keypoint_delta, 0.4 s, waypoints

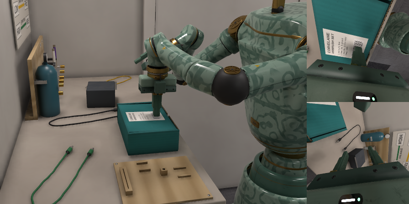R -32 307 1183, -83 53 -19, -52 -85 -10, 60. L 18 403 1007, -1 100 -1, 98 1 22, 0. Base. Camera 483, 1 34 94, 100 -2 0

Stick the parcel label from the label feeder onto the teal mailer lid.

R500501500 L499488500503499500503499500 B500500500
